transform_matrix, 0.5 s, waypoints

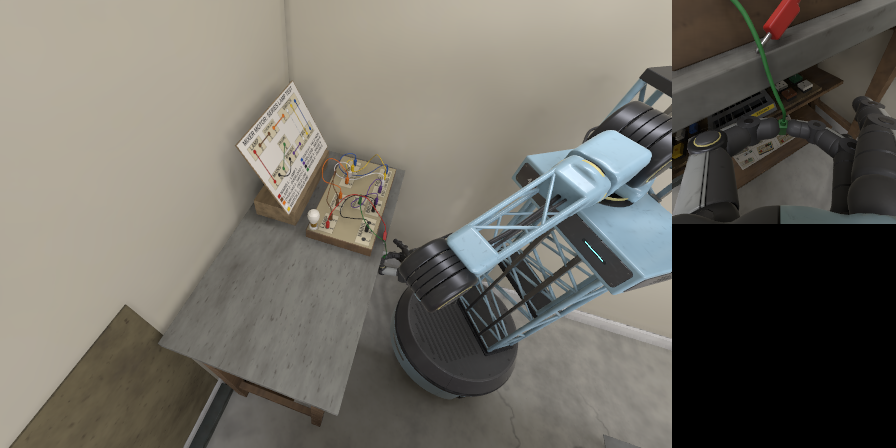R 421 -212 713, 49 -79 -37, -87 -43 -23, 6, tips 0 -17 157, 30 98 175, 0 12 159, -30 95 176. Base. Camera 820 333 1732, -20 -58 -79, -96 26 6
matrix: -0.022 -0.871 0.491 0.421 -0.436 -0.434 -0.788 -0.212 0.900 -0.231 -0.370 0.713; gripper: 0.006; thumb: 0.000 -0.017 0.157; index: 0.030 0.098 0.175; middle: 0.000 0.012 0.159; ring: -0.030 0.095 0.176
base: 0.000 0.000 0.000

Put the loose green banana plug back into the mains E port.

matrix: -0.023 -0.871 0.492 0.404 -0.436 -0.434 -0.789 -0.201 0.900 -0.232 -0.370 0.726; gripper: 0.000; thumb: 0.000 -0.010 0.154; index: 0.030 0.097 0.176; middle: 0.000 0.001 0.153
